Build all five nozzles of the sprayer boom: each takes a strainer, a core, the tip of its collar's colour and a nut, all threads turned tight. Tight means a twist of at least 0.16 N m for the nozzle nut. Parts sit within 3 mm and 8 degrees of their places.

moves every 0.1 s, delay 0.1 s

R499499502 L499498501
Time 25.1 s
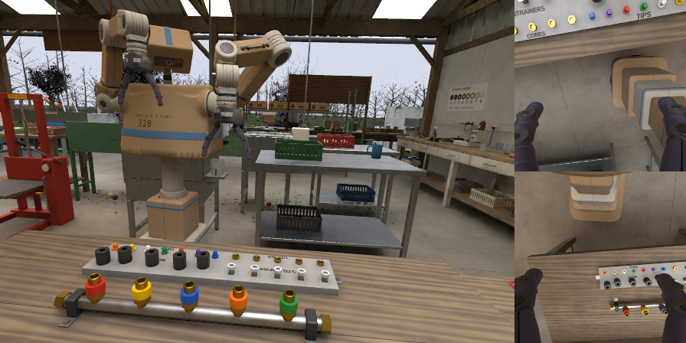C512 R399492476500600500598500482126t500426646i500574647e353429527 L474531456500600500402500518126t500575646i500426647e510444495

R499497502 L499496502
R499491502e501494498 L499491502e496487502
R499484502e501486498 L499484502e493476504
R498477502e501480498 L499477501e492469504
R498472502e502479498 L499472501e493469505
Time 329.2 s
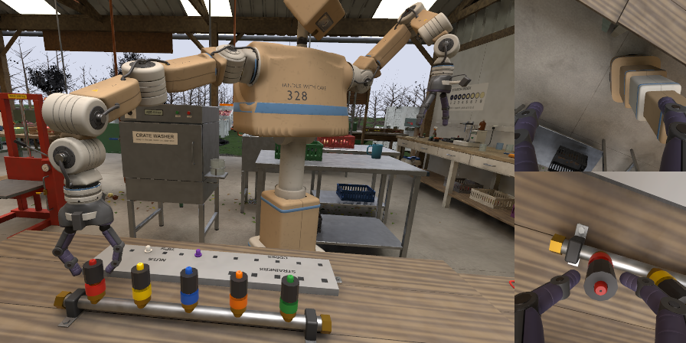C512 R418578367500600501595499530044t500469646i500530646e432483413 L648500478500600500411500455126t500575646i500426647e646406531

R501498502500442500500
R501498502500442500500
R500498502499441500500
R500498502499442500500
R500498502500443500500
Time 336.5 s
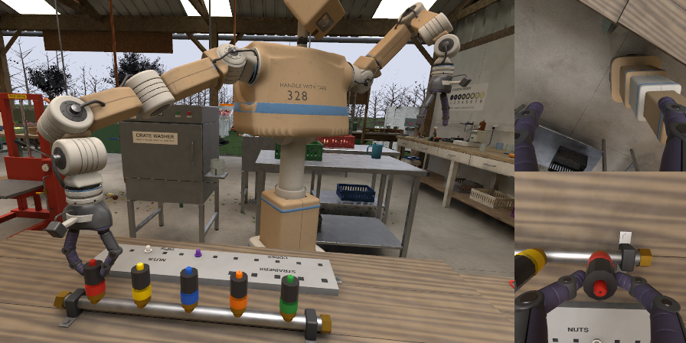C512 R418579367500600500400500507029t500477645i500522646e433489415 L648500478500600500411500455126t500575646i500426647e646406531

Rt500496500i500505500
Rt500495500i500507500
Rt500495500i500505500
Rt500497500
hold
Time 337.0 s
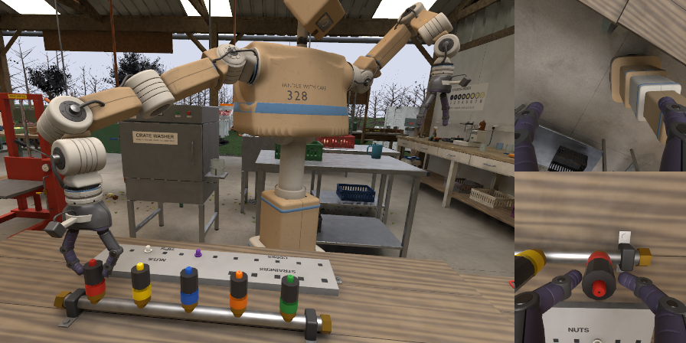C512 R418579367500600500400500508043t500470646i500529646e433489415 L648500478500600500411500455126t500575646i500426647e646406531

hold
R501490502500493500500t500494500i500507500
R501483502500485500500t500482500i500518500
R500480503500482500500
R501480503500481500500
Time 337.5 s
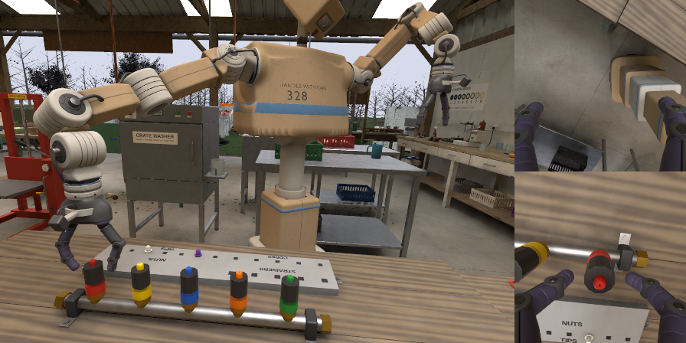C512 R418575367500600500400500494066t500458646i500540647e431488415 L648500478500600500411500455126t500575646i500426647e646406531

R501480503500482500500t500497500i500505500
R501480502500482500500e494489502
R502480503499482500500e490484501
R502480504500481500500e490481501
R502481507500482499500e489483503
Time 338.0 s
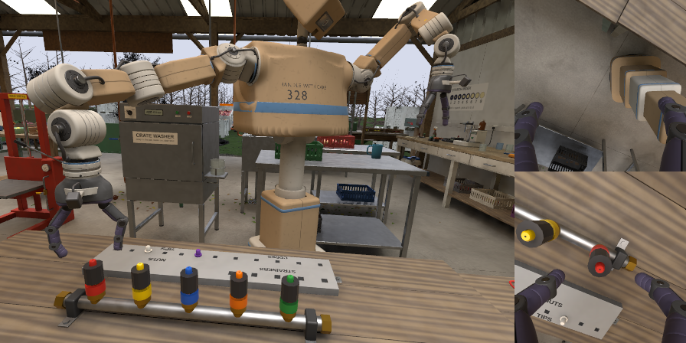C512 R419565367499600499408499462079t500452646i500548646e426483417 L648500478500600500411500455126t500575646i500426647e646406531

R502480507500482499500e489483504
R503480509500482500500e488482506
R505481512500482500500e488484506
R508480517500482499500
R511481523500482499500
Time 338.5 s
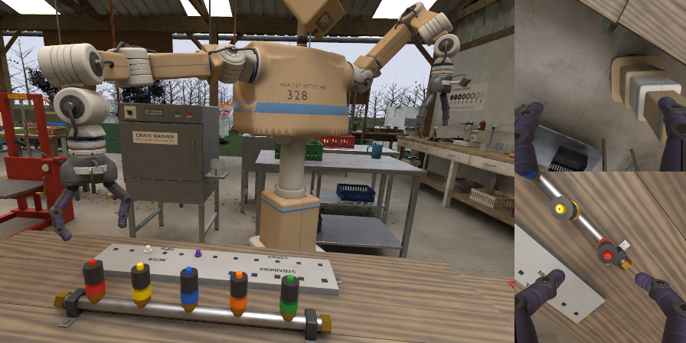C512 R420556371500600499425499434079t500452646i500548646e419474421 L648500478500600500411500455126t500575646i500426647e646406531

R516484532500485500500
R520487539500489500500
R518492537501494499500
R514496528501498499500
R508498515
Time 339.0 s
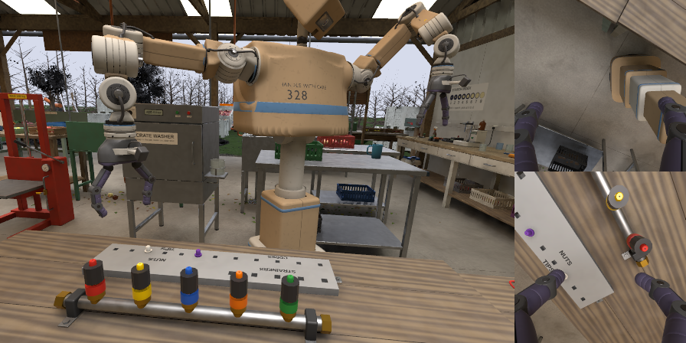C512 R429550387500600500440499420079t500452646i500548646e411459432 L648500479500600500411500455126t500575646i500426647e646406531

hold
hold
hold
hold
hold
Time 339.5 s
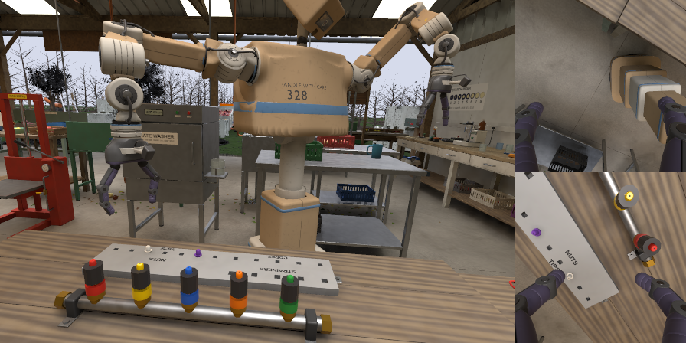C512 R430550389500600500440500420079t500452646i500548646e410457433 L648500478500600500411500455126t500575646i500426647e646406530

hold
hold
hold
hold
hold
